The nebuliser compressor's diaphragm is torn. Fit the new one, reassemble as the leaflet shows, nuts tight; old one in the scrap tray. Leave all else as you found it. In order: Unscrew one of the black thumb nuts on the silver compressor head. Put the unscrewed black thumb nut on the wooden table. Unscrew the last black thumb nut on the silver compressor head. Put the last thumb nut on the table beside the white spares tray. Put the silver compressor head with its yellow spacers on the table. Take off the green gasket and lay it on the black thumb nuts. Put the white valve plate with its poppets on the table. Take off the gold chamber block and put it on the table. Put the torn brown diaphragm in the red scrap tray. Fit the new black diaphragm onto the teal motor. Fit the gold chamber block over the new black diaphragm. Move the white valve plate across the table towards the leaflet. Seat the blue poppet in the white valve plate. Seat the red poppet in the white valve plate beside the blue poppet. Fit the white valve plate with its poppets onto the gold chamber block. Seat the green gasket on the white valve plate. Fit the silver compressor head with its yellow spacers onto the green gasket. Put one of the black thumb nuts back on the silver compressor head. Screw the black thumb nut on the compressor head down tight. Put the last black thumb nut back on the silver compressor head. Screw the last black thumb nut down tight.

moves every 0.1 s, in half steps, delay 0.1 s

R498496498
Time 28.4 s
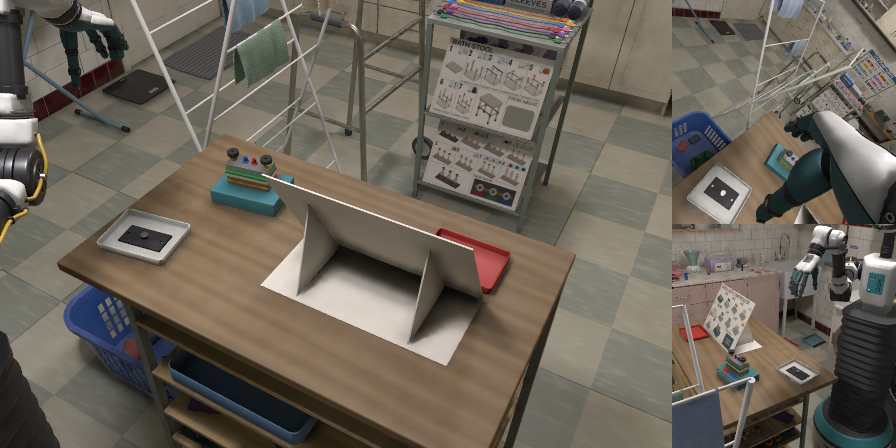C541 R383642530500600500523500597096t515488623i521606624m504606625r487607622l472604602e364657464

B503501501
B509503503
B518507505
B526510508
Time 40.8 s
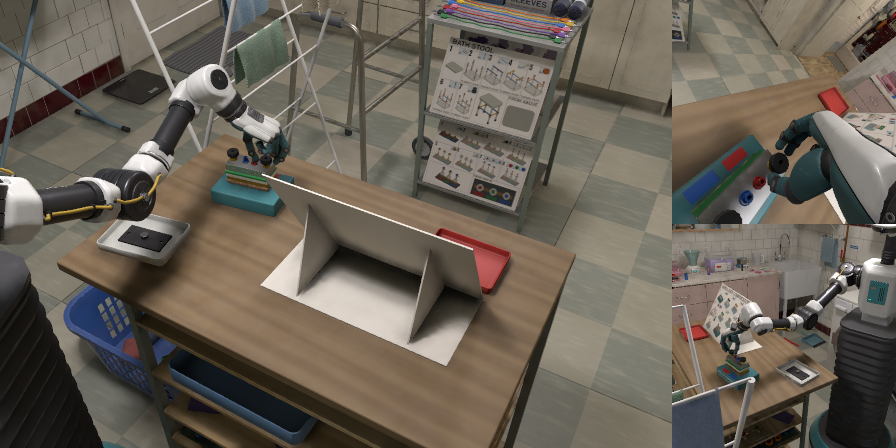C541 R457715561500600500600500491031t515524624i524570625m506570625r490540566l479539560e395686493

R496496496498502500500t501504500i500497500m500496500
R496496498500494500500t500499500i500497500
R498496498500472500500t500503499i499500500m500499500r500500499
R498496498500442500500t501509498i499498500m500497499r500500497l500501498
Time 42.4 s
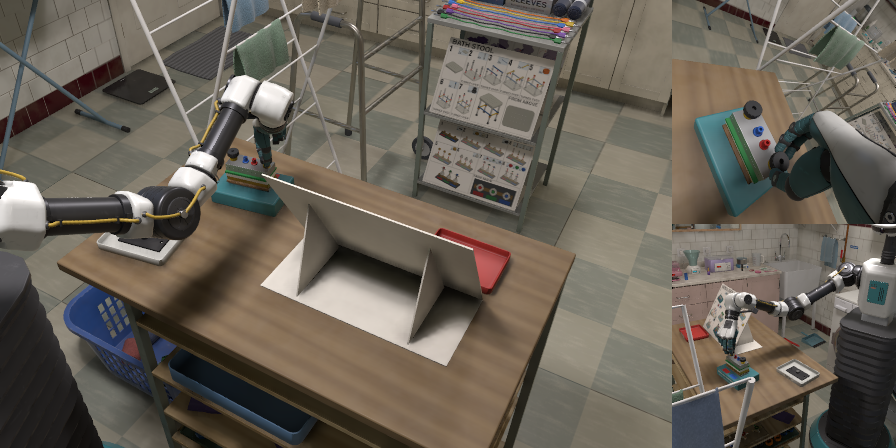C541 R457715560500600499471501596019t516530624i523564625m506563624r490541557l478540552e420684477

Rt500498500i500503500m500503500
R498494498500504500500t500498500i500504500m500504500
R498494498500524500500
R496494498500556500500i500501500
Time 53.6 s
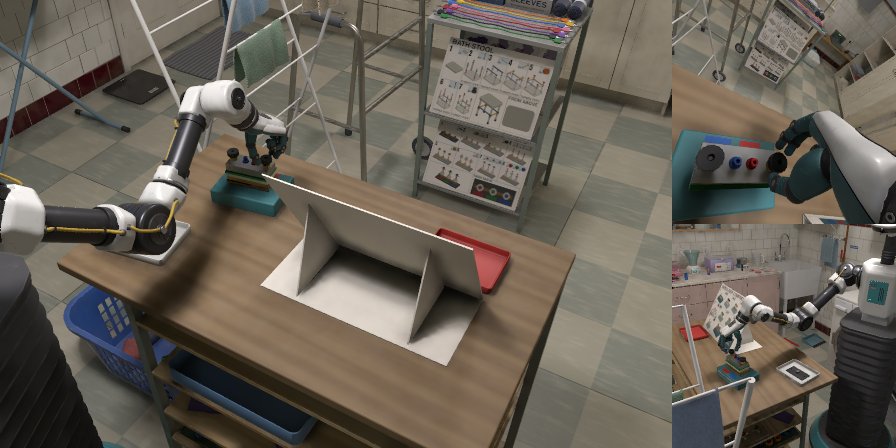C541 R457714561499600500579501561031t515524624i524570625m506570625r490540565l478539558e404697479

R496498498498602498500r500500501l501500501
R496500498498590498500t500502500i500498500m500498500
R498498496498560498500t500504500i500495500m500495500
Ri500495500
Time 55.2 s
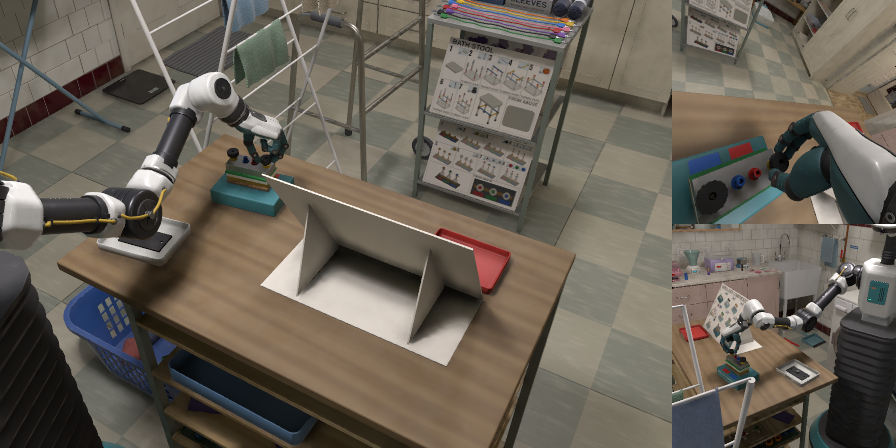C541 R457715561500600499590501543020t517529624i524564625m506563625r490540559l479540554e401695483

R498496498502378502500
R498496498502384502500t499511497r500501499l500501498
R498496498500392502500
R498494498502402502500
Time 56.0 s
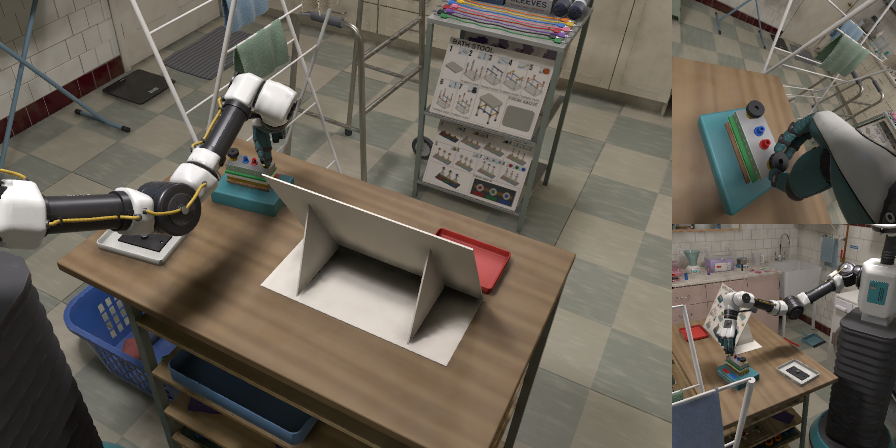C541 R457715561501600499465501594020t517529624i524564625m506563625r490542556l478541551e420682478

R498494496500500502500t500497500i500503500m500503500r500499501
R498494496500510500500t499497500i500504500m500504500
R498492498500540500500
R496492498500570500500i500503500m500503500r500500502l500499502
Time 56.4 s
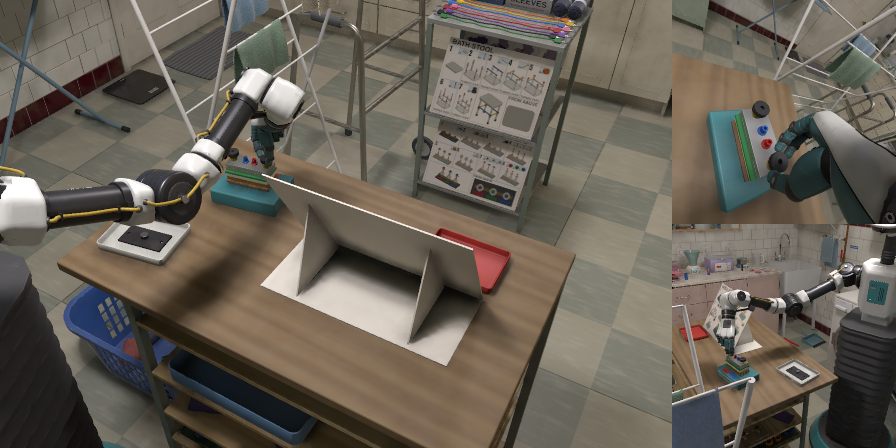C541 R457715561500600499460501592026t517526624i524567625m506566625r490541557l478541551e420680479

R496494496500588500500t499499500m500503500r500498503l500498505
R494496498500596498500t499499500r500499506l500499504
R496496500500606498500t499499500r500499504l501498503
R496496500500614498500t499499500i500501500l501499504
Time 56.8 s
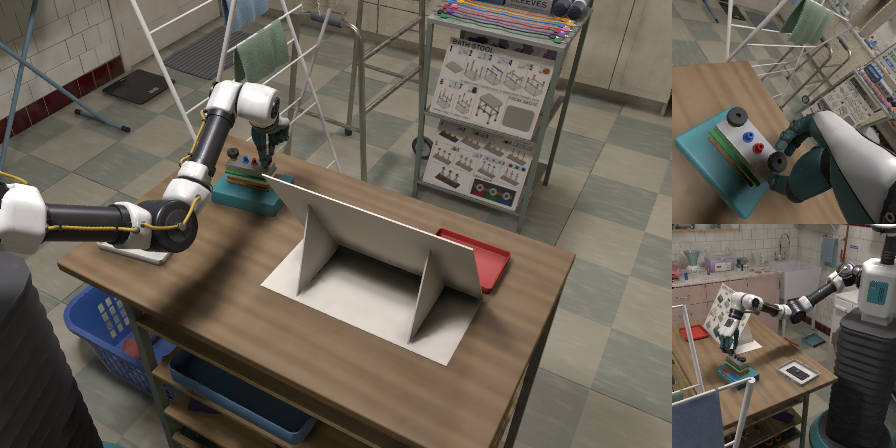C541 R457714560500600499515501599030t516524624i524570625m506570625r490540560l478540555e417693473

R498498500500622498500r500500502l501500504
R498500498500626498500r500500502
R496498498500626498500r500500502
R496498498498612498500r500500502
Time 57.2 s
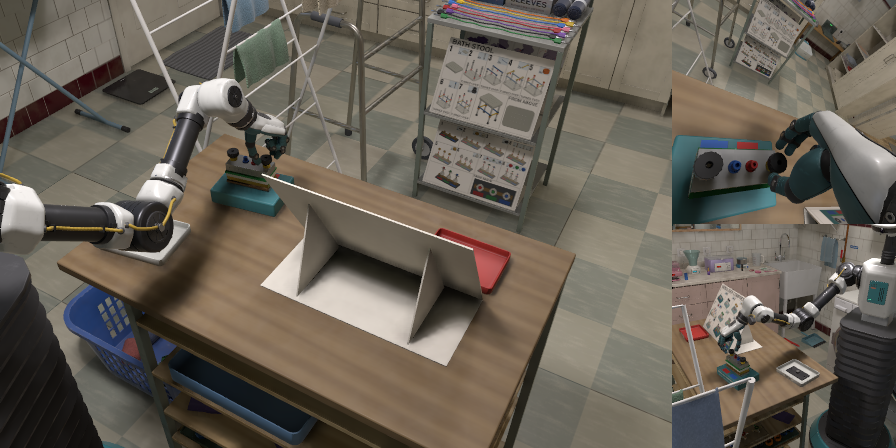C541 R457714561499600500584501555032t515524624i524570625m506570625r490540564l479539559e403696481

R496498498498598498500
R496498498498582498500t500505500i500496500m500496500
R496498498498548498500
Rt500505500i500496500m500496500
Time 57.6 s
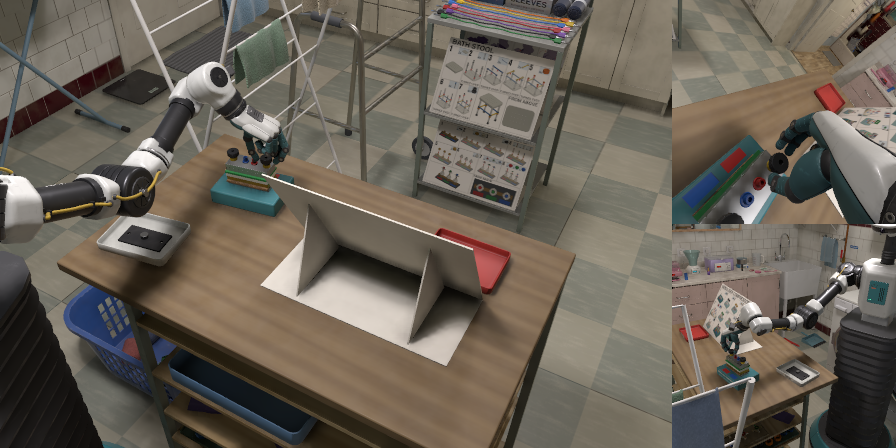C541 R457715561500600500599500487030t515525624i524570625m506569625r490540566l479539559e395685494

R498496496500498500500t500501500i500501500m500501500
R498496496500486500500t500504499i500499500m500499500r500501499l500500499
R498496496500458500500t501509497i499497499m500497499r500500497l500500497
R498496498500432500500t501512497i499495499m500495499
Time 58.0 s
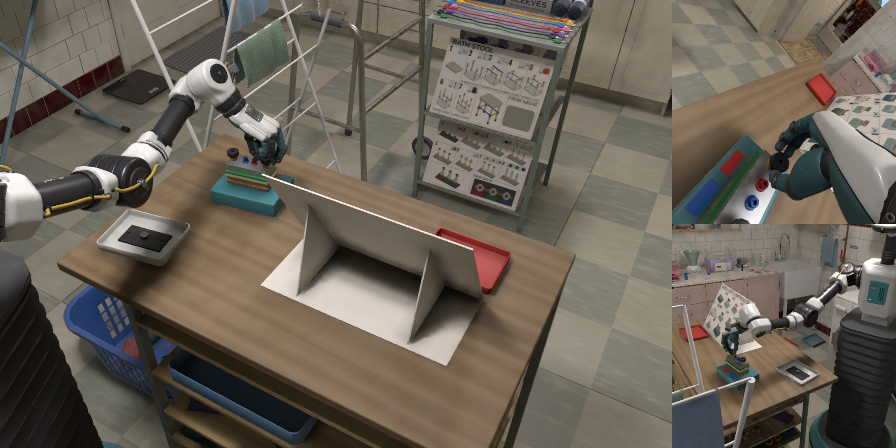C541 R457715561500600500599500483024t515528624i524567625m506567625r490540566l479539559e395683495

R500496496500408500500r500500497
R500496496500390502500t499511497i500496499m500495498r500500497l501501498
R500496498500378502500l501501498
R500496498500372500500r500500497l500501498
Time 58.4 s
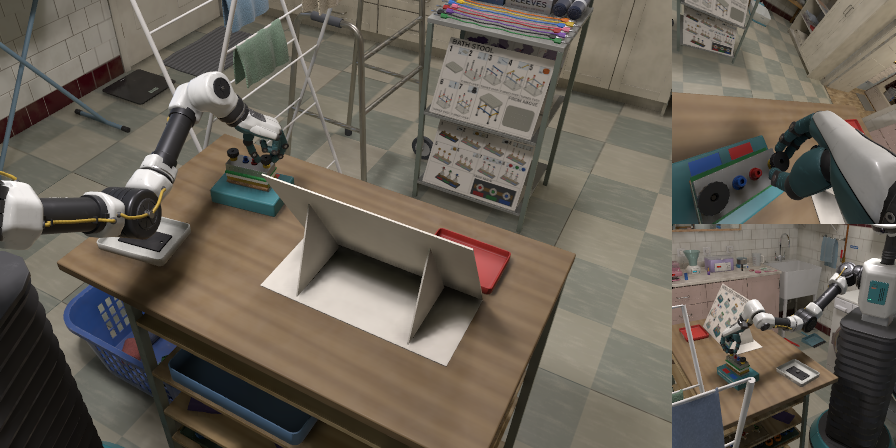C541 R457715561500600499591501541020t517530624i523565625m506565625r491540562l479540556e400695484

R500494498502374500500m500496499r500500497l500500498
R500494498502382502500l500500498
R500494500502390502500t498511497r499501498l500500498
R498494500502402502500
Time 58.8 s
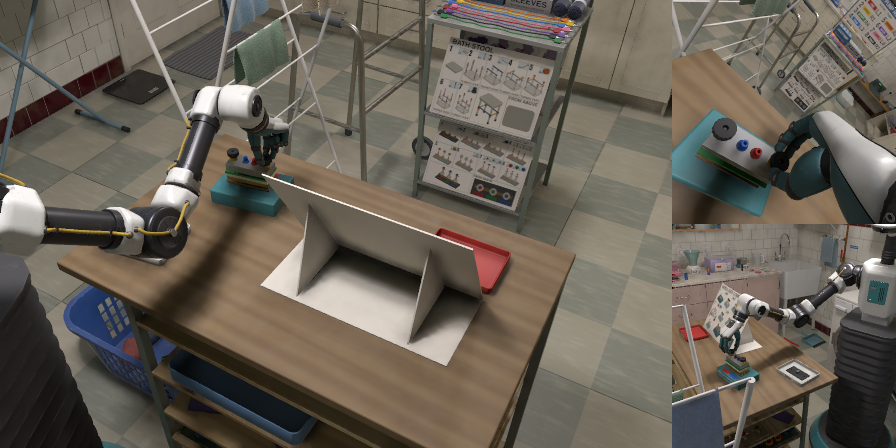C541 R457715560500600498528501596020t517530624i524565625m506565625r491540559l479540553e414695473

R498494500502412502500
R498494500502420502500t498509498m500497499r500501499l500501499
R498494500502448502500t500503499i500499500m500499500
R496492500t500499500i500501500m500501500r500499500l500500501
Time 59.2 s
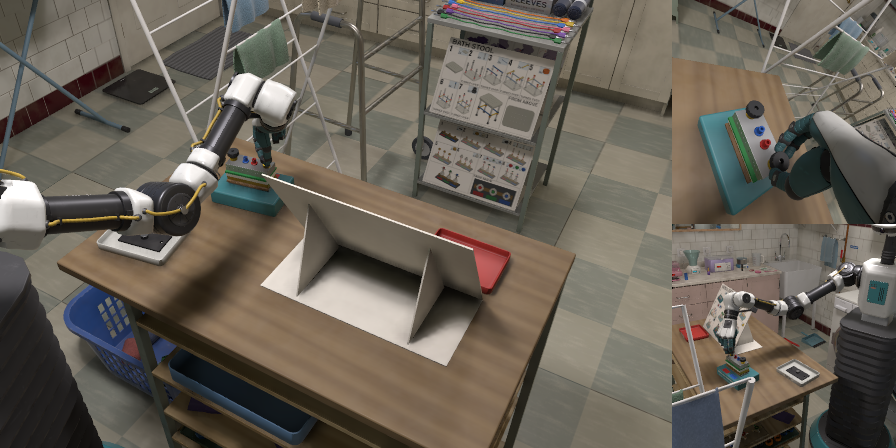C541 R457715560500600499466501594020t516530624i524565625m506565625r490541557l478541552e420682478

R496492498502498500500t500497500i500503500m500503500r500499501l500499501
R498494498500508500500t499497500i500504500m500504500
R498494498500536500500i500502500
R496492498500566500500t500498500r500500501l501500501
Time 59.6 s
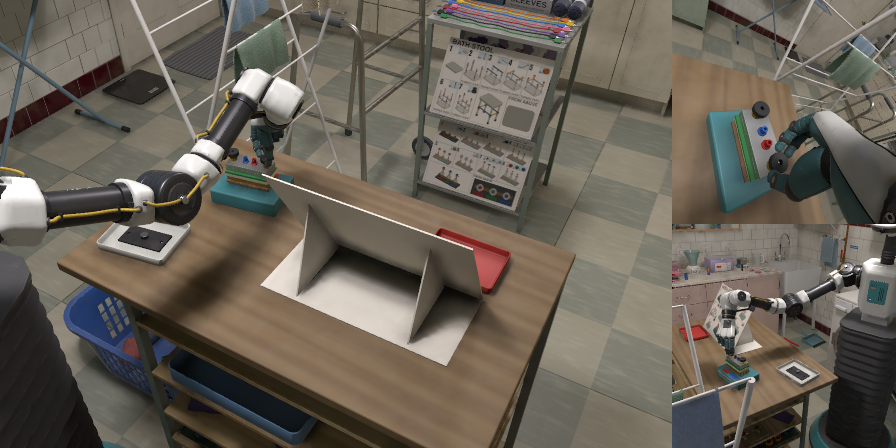C541 R457715561500600499460501592026t517526624i524567625m506567625r490540558l478541552e420680479

R496492496500586498500t499499500i500501500m500501500r500500502l501499502
R496494496500596498500t499499500r500500504l501498503
R496496498500604500500t499499500r500499503l501498503
R496498500500614500500i500501500m500501500r500500502
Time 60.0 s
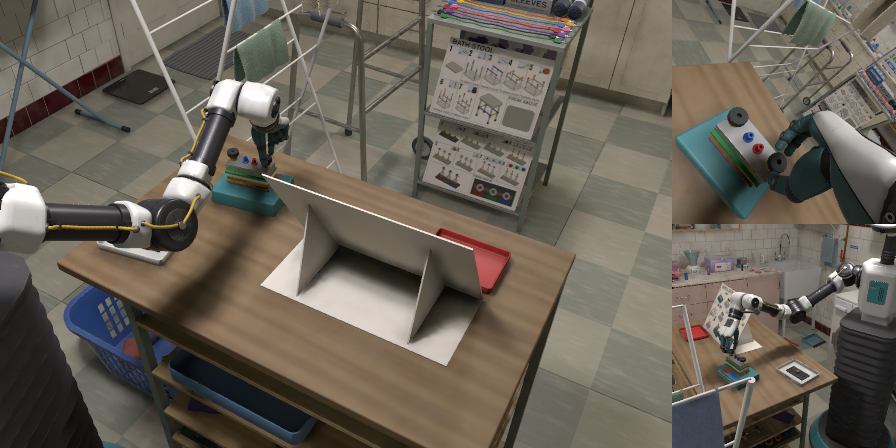C541 R457714560500600499513501599029t516525624i524569625m506569625r490540560l479539554e417692473

R498498500500622498500t499499500r500500502l500500502
R498498500500626498500r500500502
R496498498498626498500r500500502l500500502
R496498498498614498500r500500502
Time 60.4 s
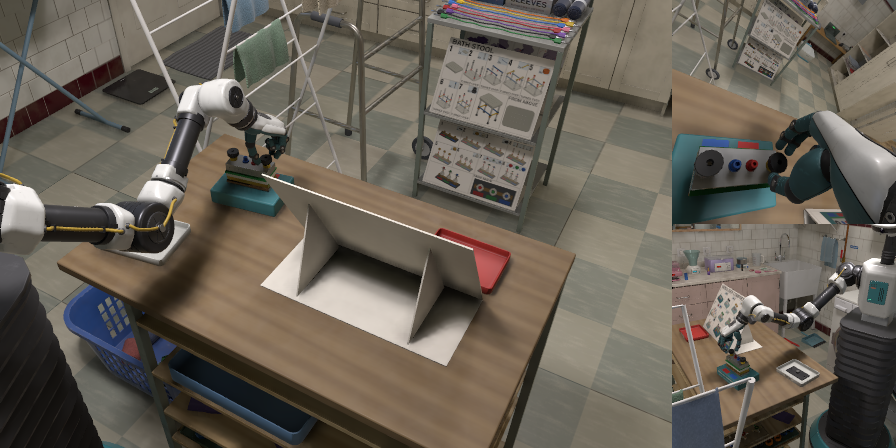C541 R457714561499600500582501557031t515524624i524570625m506570625r490540563l479539557e404696480

R496500498498598496500i500501500
R498500498498584498500t500505500i500497500m500496500r500501502l500501501
R496498496498552498500
R496494496498518498500m500496500
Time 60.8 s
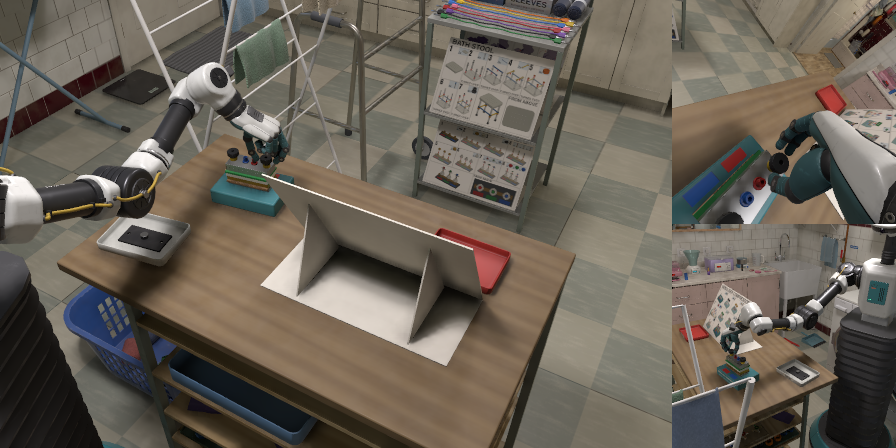C541 R457715561500600500599500488030t515525624i524570625m506569625r490540565l479539559e395685494

R498496496t500499500i500497501m500497501
R498496498500490500500
R498496498500462500500t500502500i500501500m500501500
R498496498500432502500t500509498i499499499m500497498r500500498l500500499
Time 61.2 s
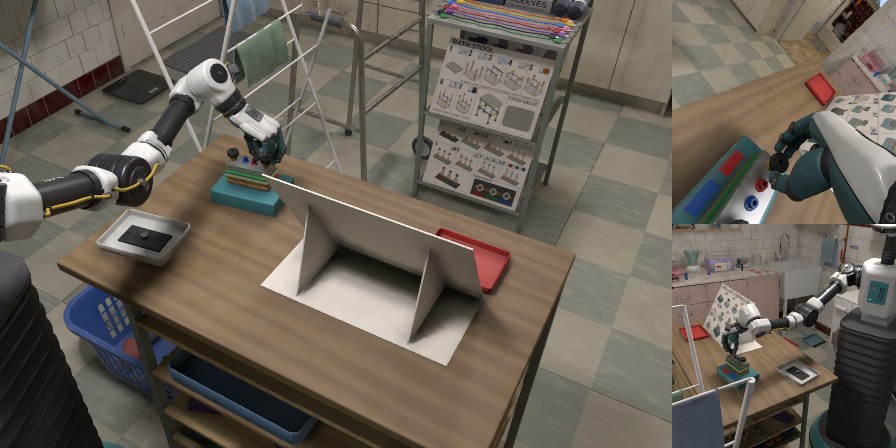C541 R457715561500600499598499482024t515526624i524566626m506565626r490540566l479539559e395683495

R498496496500412502500t501513497i499497499m500495498r500500497l501500497
R500496496500394500500t501513497i499495499m500494498
R500496498500378500500r500500497l501501497
R500494498502374502500t499512497r500500497
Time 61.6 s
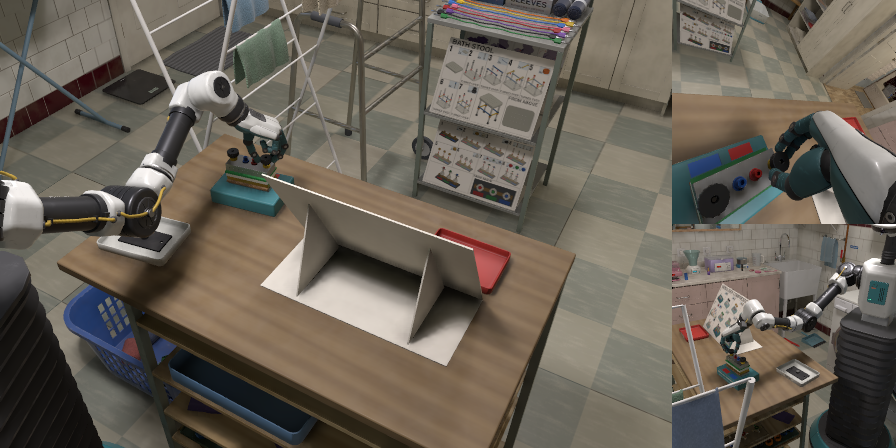C541 R457715561500600499592501539020t517529624i523565625m506564625r490540564l479539557e400695484

R500494498502374502500t498512497r500500497l500500498
R498494498502382502500r500500497l500500498
R498494500502390502500
R498494500502402502500t497512497r500501497l500501498
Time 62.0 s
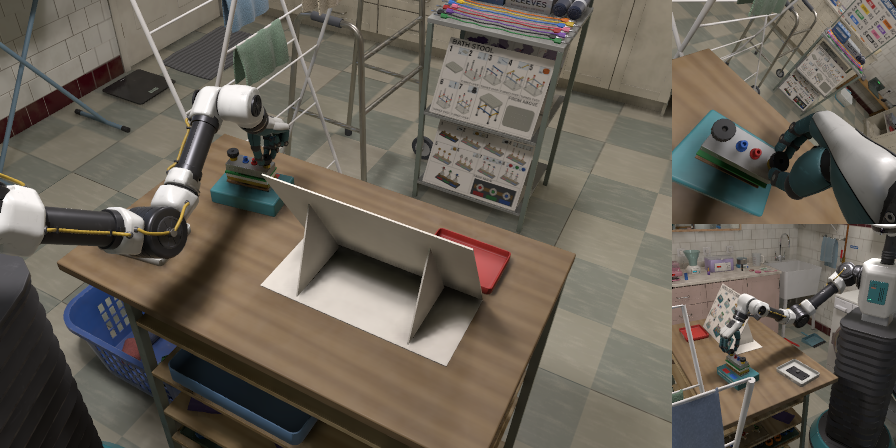C541 R457715560501600498530501595020t517530624i523565625m506564625r490540560l479540554e414695473

R498494500502412502500
R498494500500418502500t498510497i500497499m500496499
R498494500502446502500t499504499i500499500m500498500r500500501
R496492498502480502500t500499500i500501500m500501500r500499501l500499501
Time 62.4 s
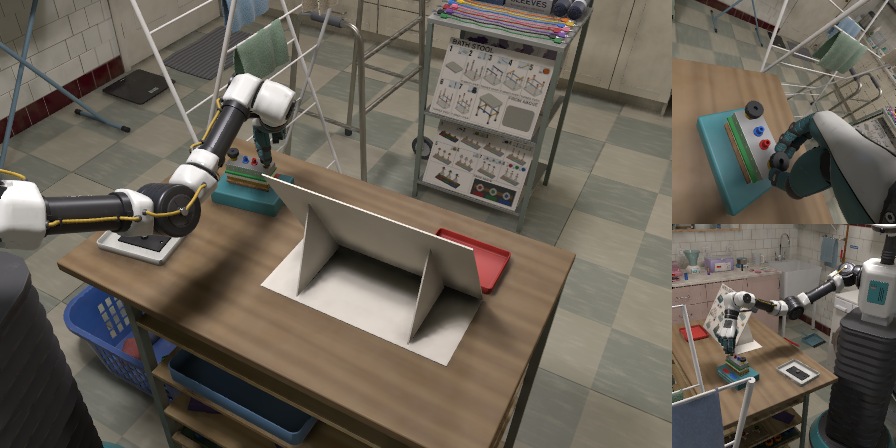C541 R457715560501600499467502594020t517529624i523565625m506564625r491541557l479541552e420683478

Rt500498500i500503500m500503500
Rt500496500i500505500m500505500
R498494498500502500500
Ri500501500r500500501l500500501
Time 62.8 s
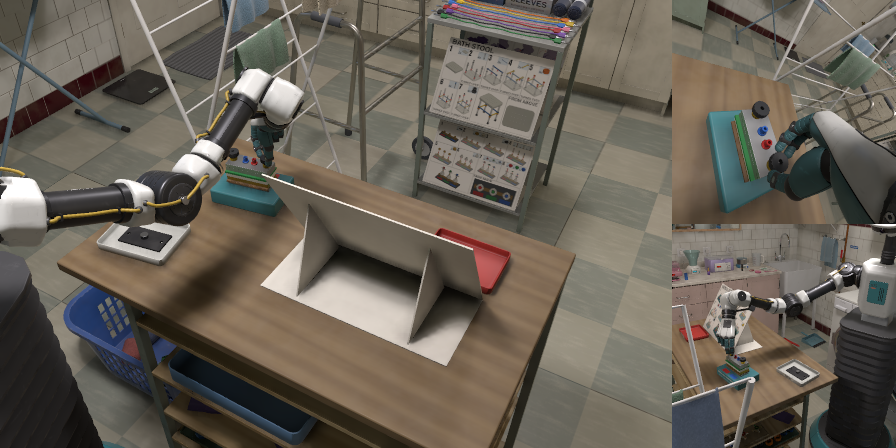C541 R457714561500600500459500591026t517526625i523567625m506567625r491540559l478540553e420680479

Rt499499500i500501500m500502500r500500502l501499502
R496496496500514500500l501498503
R498494496500546500500t498499500r499501504
R498494496500574500500r499500504l500500502
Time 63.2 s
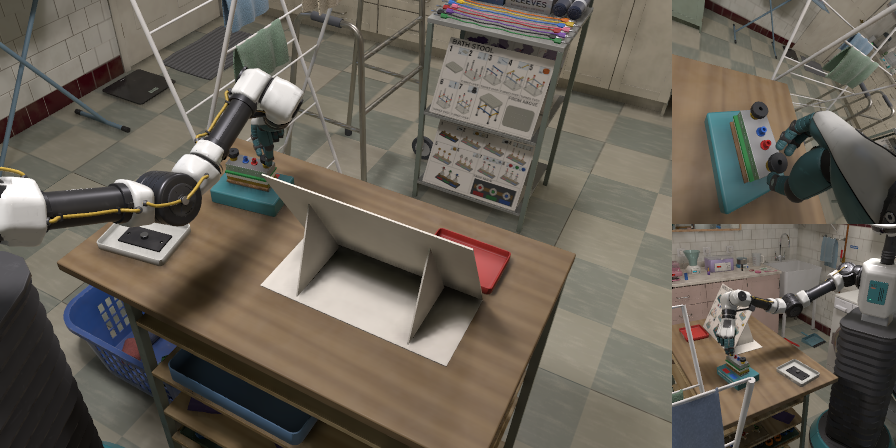C541 R457714561500600500462500593031t516524625i524570625m506570625r491540560l479539555e420681479

R496494498500592498500r500500504l500500502
R494496498500600498500r500500502
R496496500500608500500r500500502l500500501
R498496500500616500500l500501501
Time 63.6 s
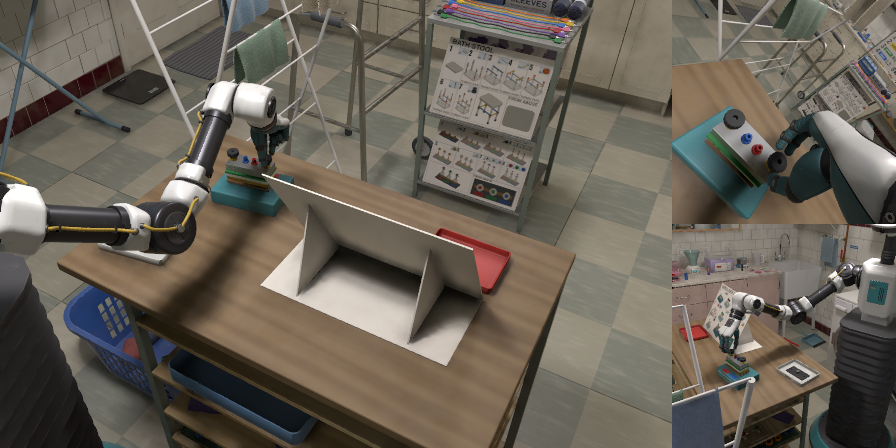C541 R457714560500600499521501598032t515523625i524570625m506570625r490540565l479538558e416693473

R498498500500624498500
R496498498498626498500l500501501
R496498498498622498500
R496498498498608496500
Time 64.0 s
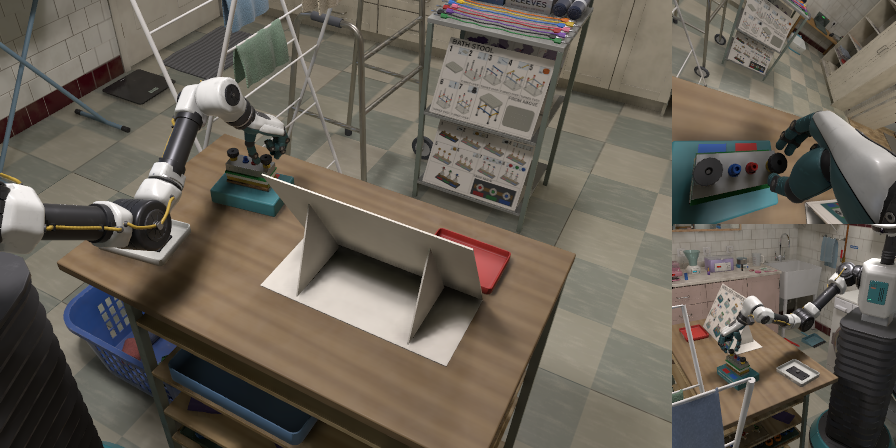C541 R457714561499600500587501549032t515523625i524570625m506570625r490540566l478539559e402696482

R498500498498596498500
R498498498498572498500t500506500i500496500m500495500
R496496496498536498500
R496496496i500496500m500495500
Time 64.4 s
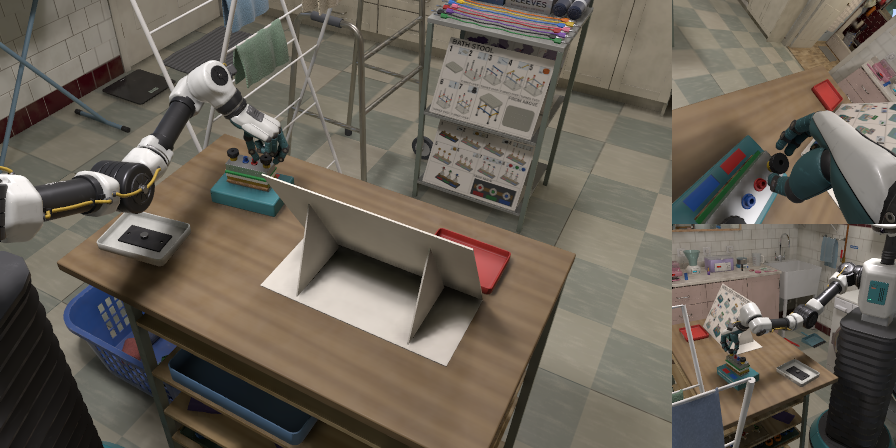C541 R457715561500600500599500484030t515524625i524569625m506569625r490540566l478539559e395684495

R498496496500496500500t500502499i500501500m501500500
R498496498500480500500t500506498i500499500m500499499r500500499
R498498498500450500500t500507498m500498499r500500497l501500497
R498496498500424500500t500505499m500499500
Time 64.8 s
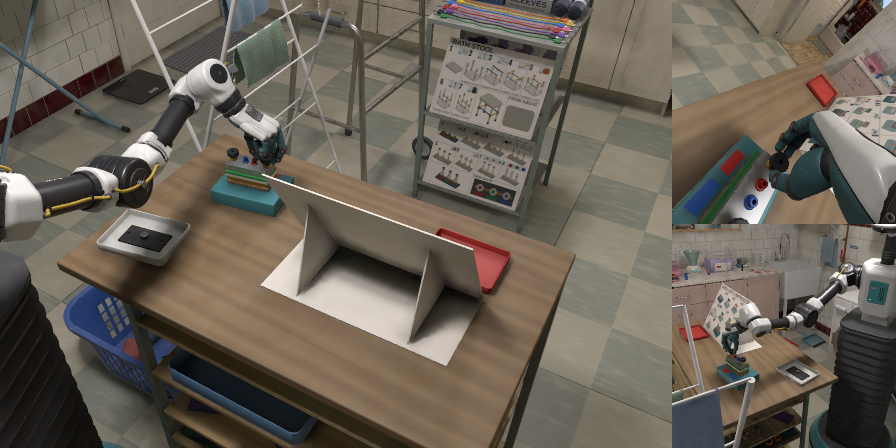C541 R457715561500600500599500485023t515528624i524567625m507566625r490540566l478539559e395684495

R500496496500404500500t500506499i500499500m500498500r500500497
R500496496500386502500t499507498i500498499m500497499r500500497l500500498
R500496498500376502500t499508498l500500498
R500496498500372500500t499509497i499497499m500496498r500500497l501501498
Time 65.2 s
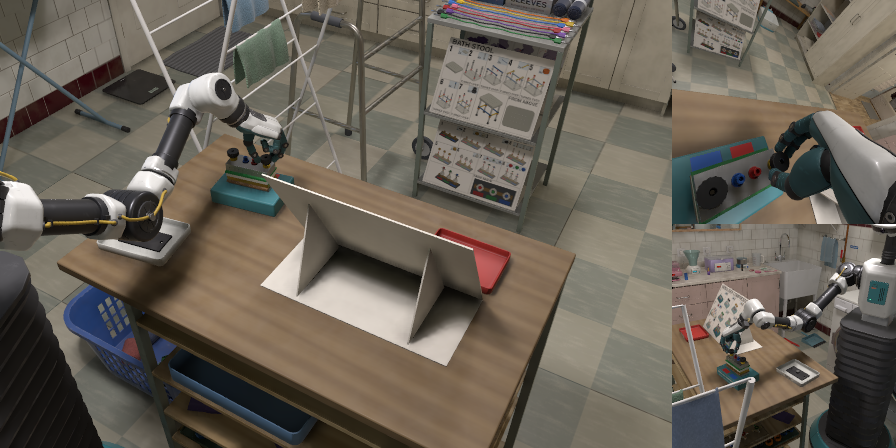C541 R457715561500600499588501547021t517529624i524565625m506565625r490540562l479539556e401696483

R500494498502378500500t499511497r500500497l501501498
R500494498502386502500m500496499l500501498
R498494500502394502500t498511497r500501498l500500498
R498494500502404502500i500497499r500501498l500501498
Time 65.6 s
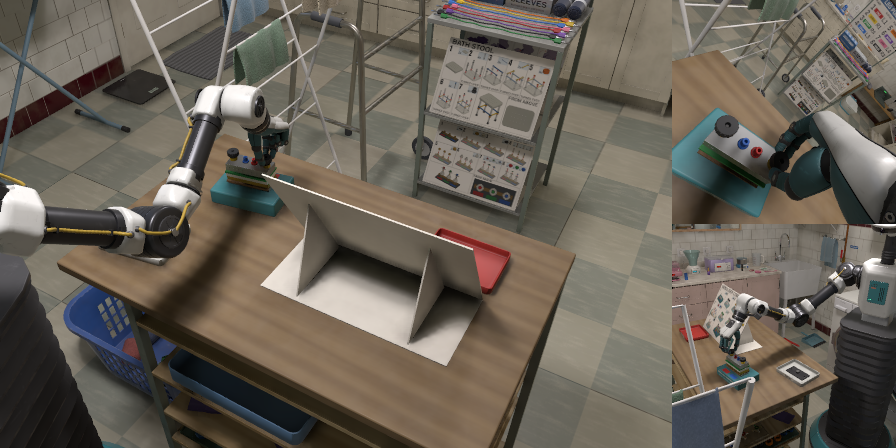C541 R457715560501600498523501597020t517530624i523565625m506565624r490540559l479540553e415694473

R498494500502414502500t497511497
R498494500502426502500t498507498i500498499m500497499
R498492500502458502500t500502500i500499500m500499500r500500501l500499501
Rt500498500i500502500m500502500l500499501
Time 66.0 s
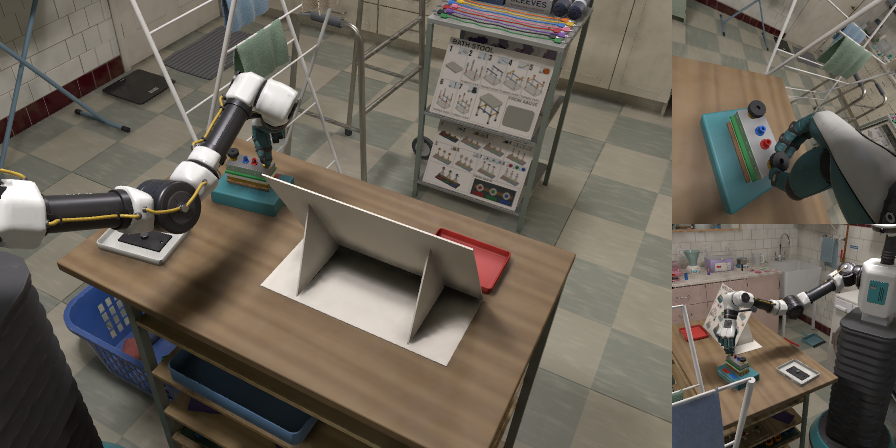C541 R457715560501600499463501593020t517530624i523565624m506565625r490541557l479541551e420682479

R498492498500502500500t500497500i500504500m500504500
R498492498500516500500
R496494496500546500500i500501500
R496494496500574500500
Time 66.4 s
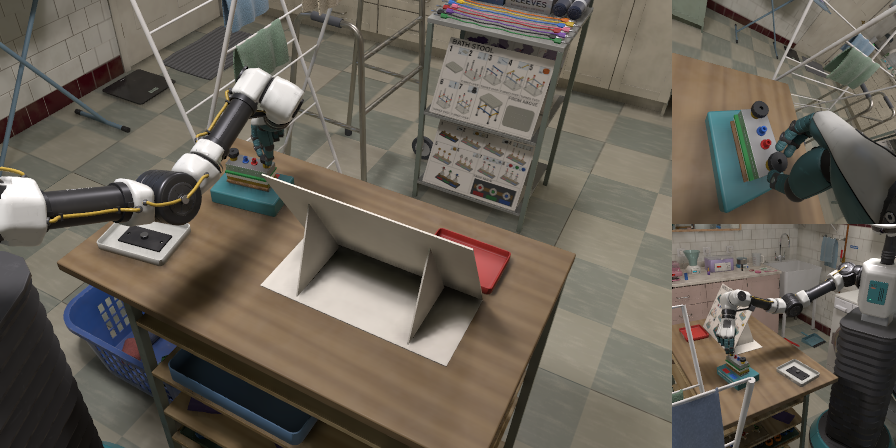C541 R457714561501600499461501592027t517526624i524568624m506568625r490541558l478540552e420681479

R496494496500590500500t499499500m500501500r500500502l500500502
R496494498500598500500t498498500i500501501r500499504
R496496500500606498500t498498500i500502501m500501500r500499504l501499505
R496498500500614498500t499498500r500500504
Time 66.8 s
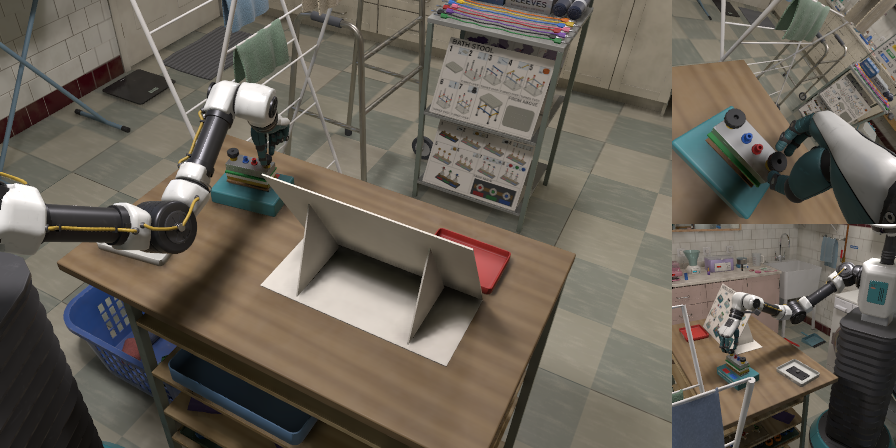C541 R457714560500600499519501598028t517525624i524568625m506569625r490540560l478540554e416693473

R496498500500622498500i500501500r500501503l500499504
R498498498500628498500m500501500r500500502l500500502
R496498498498624498500r500500502l500500502
R496498498498610498500
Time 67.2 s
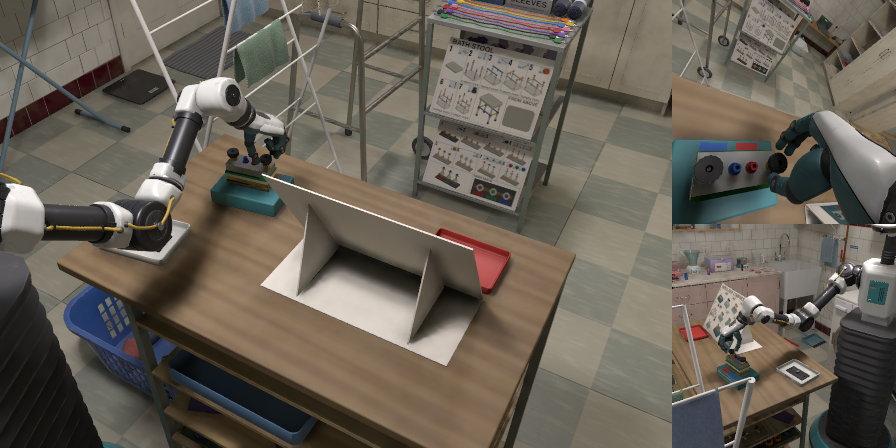C541 R457714561499600500586500551031t515524624i524570625m506570625r491540564l479539559e402696481

R496500498498596498500
R498498498498576498500t500504500i500496500m500496500
R496496498498540498500
Rt499504500i500496500m500496500
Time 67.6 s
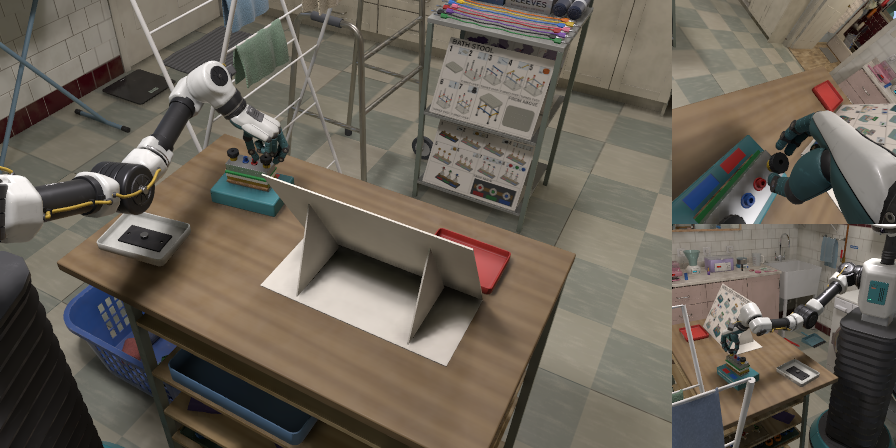C541 R457715561500600500599500485030t516524624i524569625m506570625r490540566l479539560e395684495

R498498496500496500500t499503500i500497500m500497500
R498496496500482500500t500503500i500499500m500499500l500500499
R498496498500452500500t501507498i500498499m500498499r500500498l500500498
R498496498500426500500t501511497i499496499m500496499r500500497l501500497
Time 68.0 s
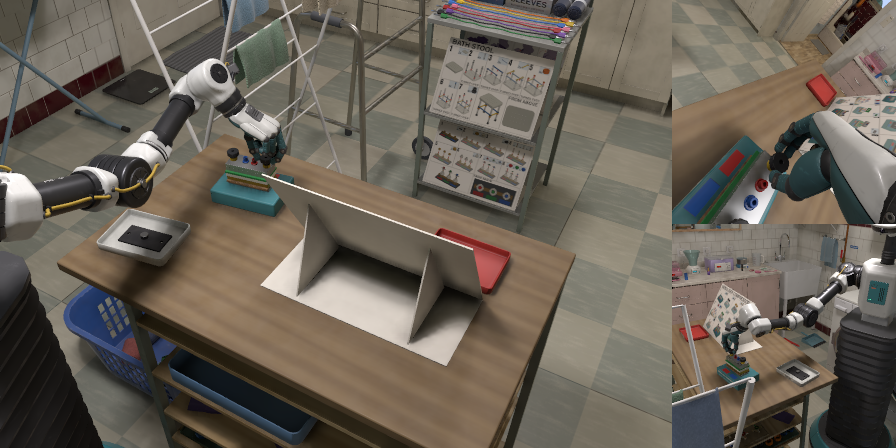C541 R457714561500600500599500484023t515527624i524565625m506565625r490540566l479539560e395684495

R500496496500406502500t500510497m500496498
R500496496500388502500t499511497i499495499m500495498r500500497l501501497
R500496498500376500500r499500497
R498496498502372500500m500495499l500500498
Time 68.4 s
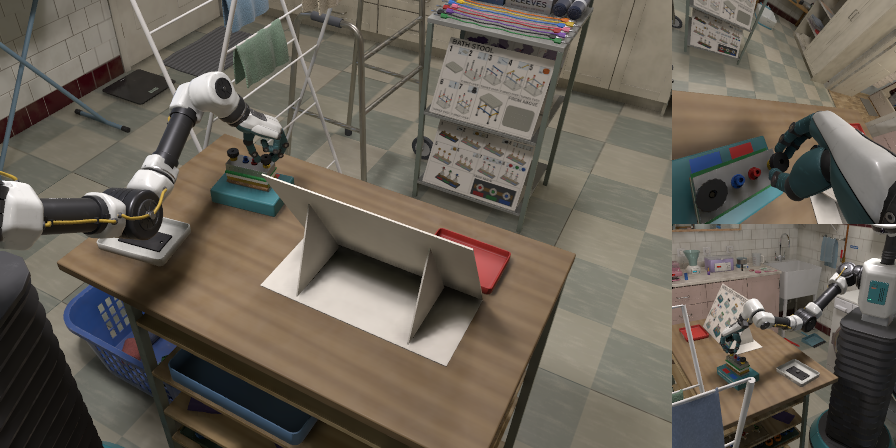C541 R457715561500600499589501545020t517529624i523564625m506564624r491540562l479539556e401695483

R498496498502376502500i500495499r500500497l500500498
R498496498500386502500
R498496498500394502500r500501497l500501498
R498494498502406502500
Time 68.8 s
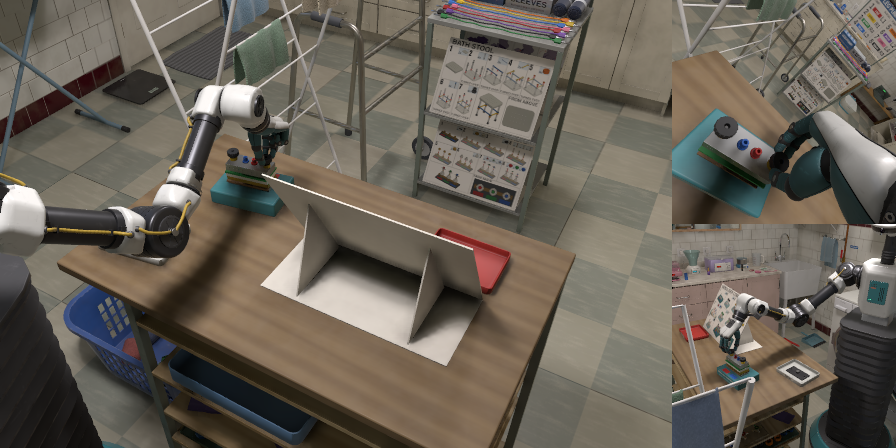C541 R457715560501600498524501597020t516529624i524564625m506564625r490540559l479540554e415694473

R500496498502414504500
R500496498500424502500t499508498i499497499m500497499l500500499
R498494498500454502500t500502500i500499500m500499500l500499500
R496494498500486502500t500499500i500501500m500501500r500500501l500500501
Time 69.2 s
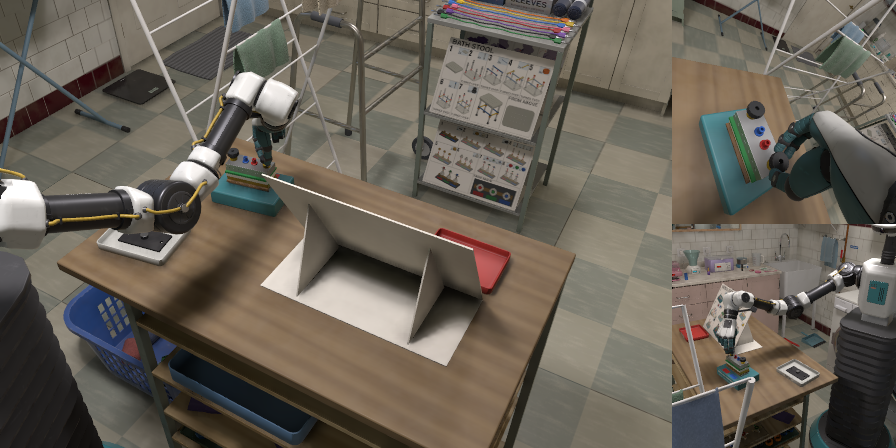C541 R457715561501600499464501593020t517529624i524564625m506564625r490541557l478541552e420682479

R498494498500502500500t499497500i500503500m500504500
R498494496500512500500t499497500i500504500m500504500
R498492498500542500500m500503500
R496492496500572500500i500503500m500502500r500500502l500500501
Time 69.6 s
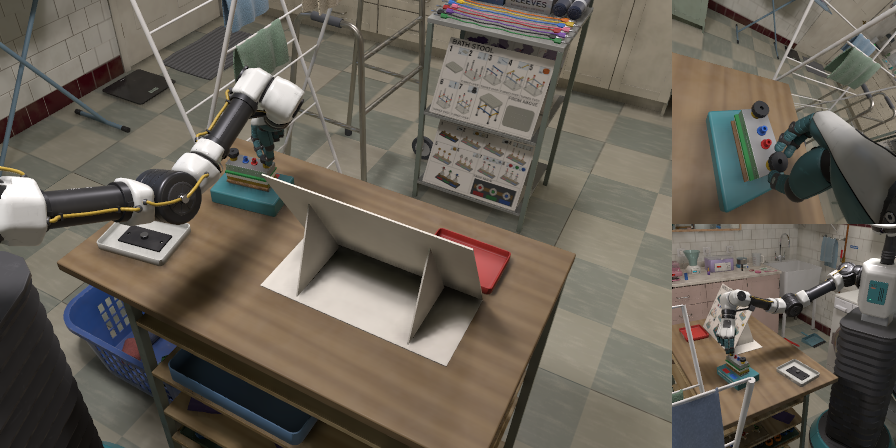C541 R457714561500600499460501592026t516526624i524567625m507567625r490541558l478541553e420680479

R496494496500590498500t499499500r500500503l500500502
R496494498502598498500t499499500i500502500m500501500r500500504
R496496500502606500500t499499500r500500504l501498503
R496498500500614500500l501499504
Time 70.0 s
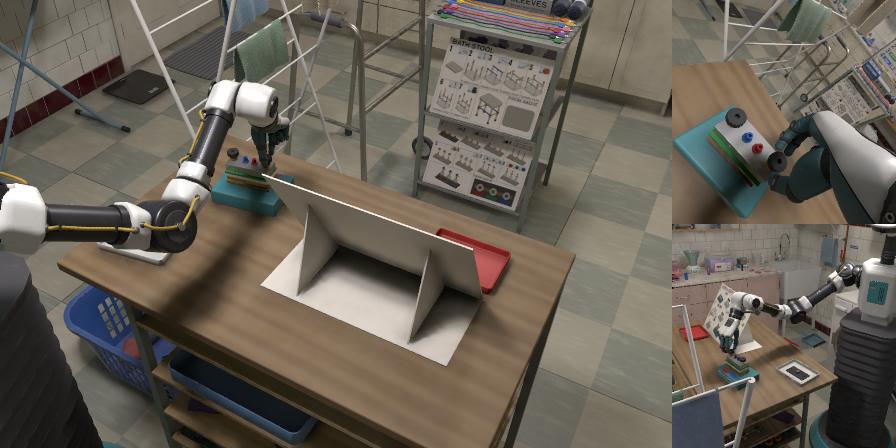C541 R457714560500600499517501598030t516524624i524570625m507569625r490541561l478541555e417693473

R498498500498622498500r500500502l501499503
R496498500498628498500t500499500m500501500r500500502l500500502
R496498500500624498500
R496498498498612498500l500500501
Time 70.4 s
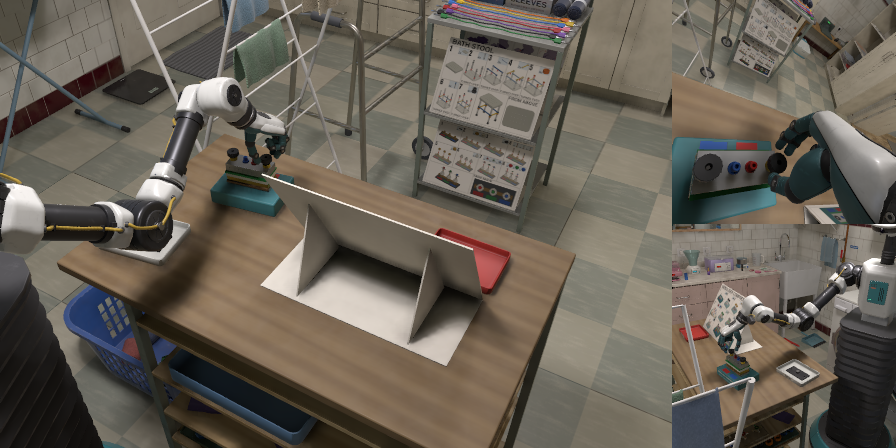C541 R457714561499600500585501553031t515524624i524570625m507570625r490541565l479539558e403696481

R498500498498596498500
R496498496498578498500t500505500i500495500m500496500
R496498496498542498500
R496496496498510498500i500495500m500496500
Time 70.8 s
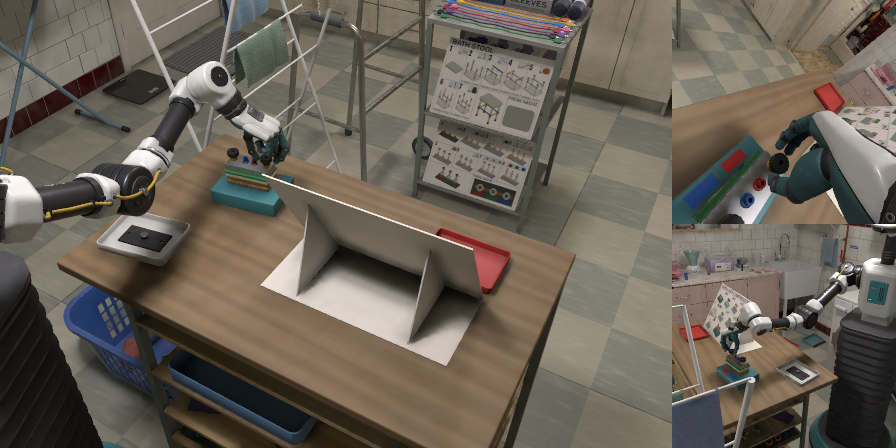C541 R457715561500600500599500486030t515524624i524569625m507570625r490541565l479539559e395684494

Rt500501500i500499500m500501500
Rt500504499i499499500m500499500l500500499
R498496498t500509498i499497499m500497499r500500497l500500497
Rt501512497i499495499m500495499l501500497
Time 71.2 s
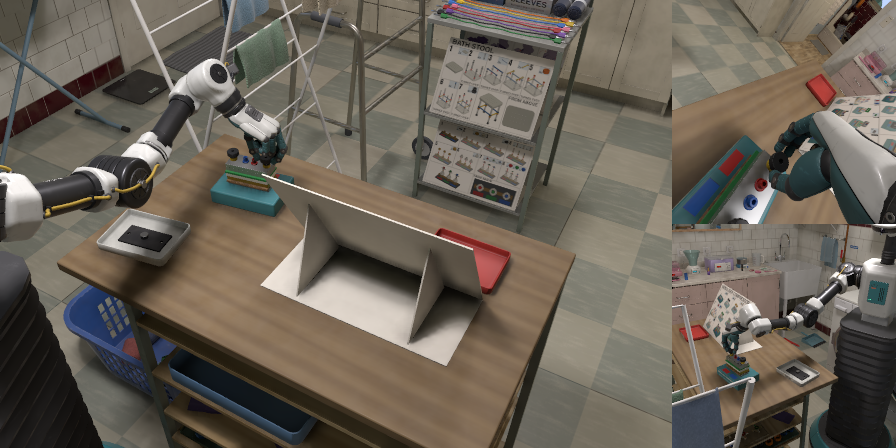C541 R457715561500600499598500482024t515528624i524565625m507567625r490541565l479539559e395683495

Rr500500497
R500494498500476500500t501512497i499494499m499495499r500500497l501501498
R500496498500442500500l501501498
R500496496500418500500t501511497r500500497l500500498
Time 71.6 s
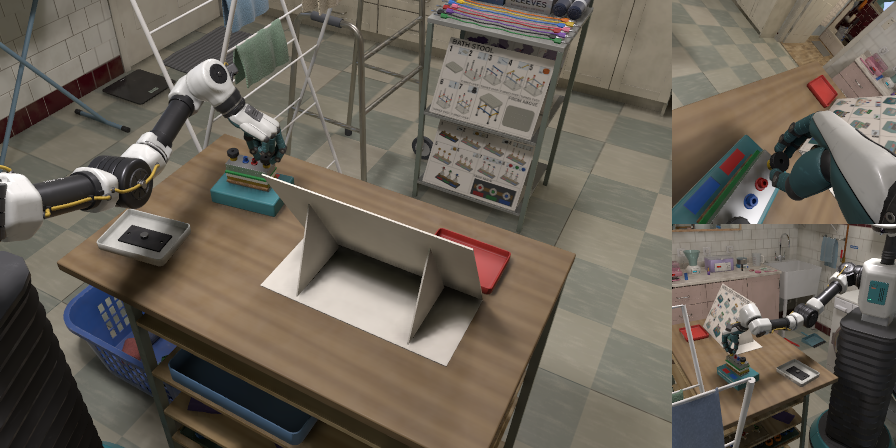C541 R457715561500600499599500487020t515529624i523564625m506565625r490541562l479539556e395684494

R500496496500398502500t501512497i500494498r500500497l500500498
R500496498500382502500l500500498
R498496498500374502500t499513497r500501497l500501498
R498496498502372500500
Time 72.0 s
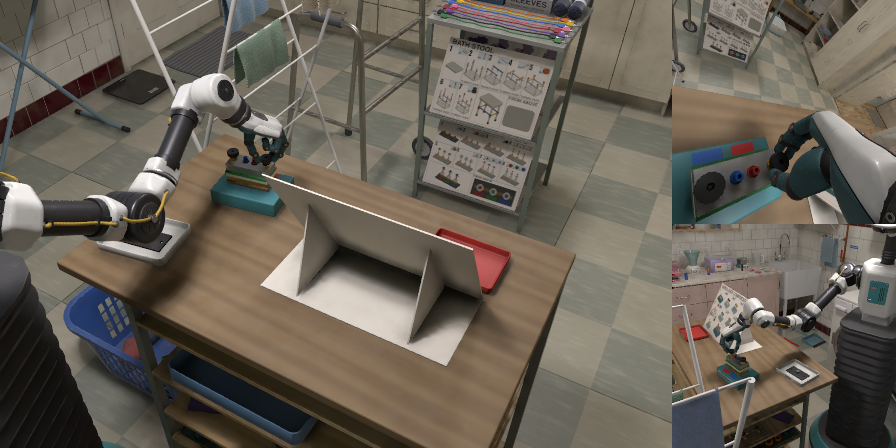C541 R457715561500600499585501552020t516529624i524563625m506563625r490541558l479540553e402696482

R498496498502380502500
R498494498502388502500t499511497i499495499m501497499r499501499l500501499
R498494498502398502500t499510497m501498499
R498494500502408502500t499509498i499496499r499501499
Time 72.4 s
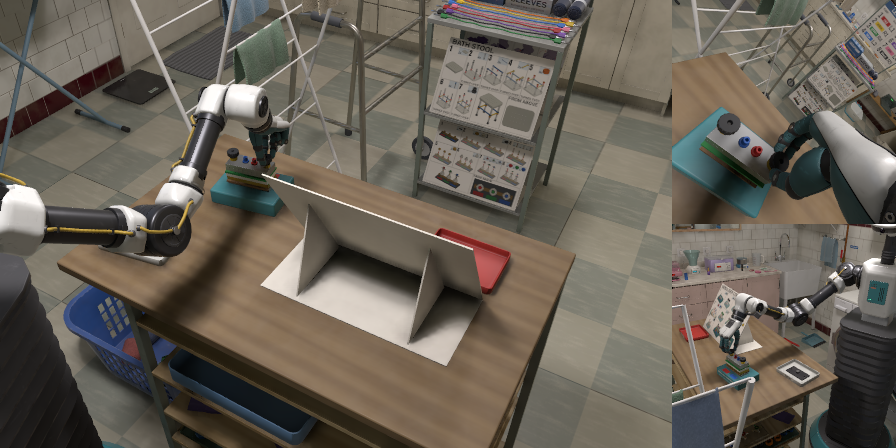C541 R457715560501600498517502598019t516530624i524564625m506564625r490542556l479541551e416693473

R498496500500414502500t499507498m500498499
R498494498502434502500t500504499i500498500m500499500
R496492498t500501500i501500500m500500501
R496494498502494500500t500499500i500502500m500502500
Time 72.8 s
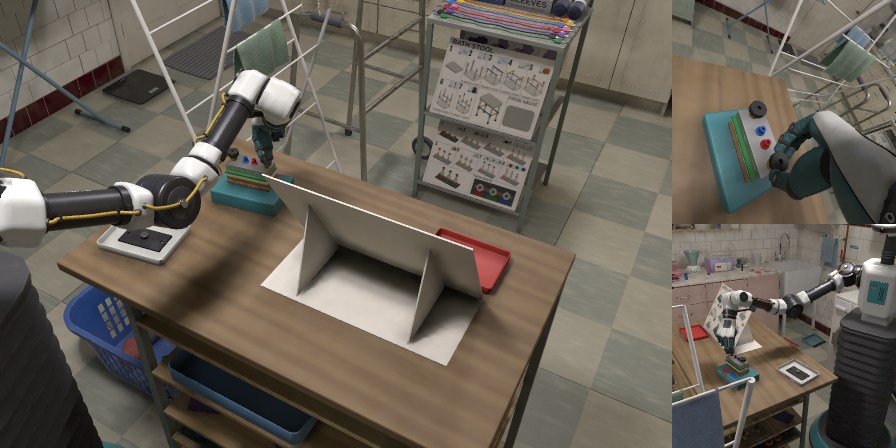C541 R457715561500600499461501592021t516528624i524564625m506564625r490542556l478542551e420680479

R496494498500504500500t499496500i500504500m500504500
R498494496500522500500t499496500i499505500m500505500
R498492498500554500500i500504500m500503500
R496494496500580500500m500502500r501498503l500499504
